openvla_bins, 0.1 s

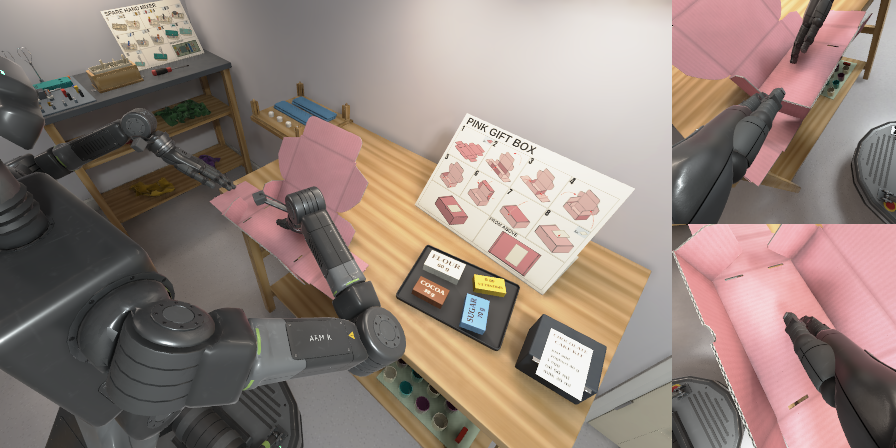R -136 70 883, -32 83 45, 5 -46 89, 29, tips 55 104 74, 26 143 97, 4 153 102, -18 145 97, -40 122 85. L -400 -81 932, -5 88 47, -97 6 -22, 29, tips 56 -104 74, 26 -143 97, 4 -153 102, -18 -145 98, -40 -123 85. Base. Camera 1530, 0 -70 -72

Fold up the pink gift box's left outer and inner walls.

128 128 128 128 128 128 38 128 128 128 128 128 128 128 128 128 128 128 128 128 128 128 121 132 133 132 134 125 78 128 128 128 128 128 128 128 128 128 128 128 128 128 128 128 128 128 128
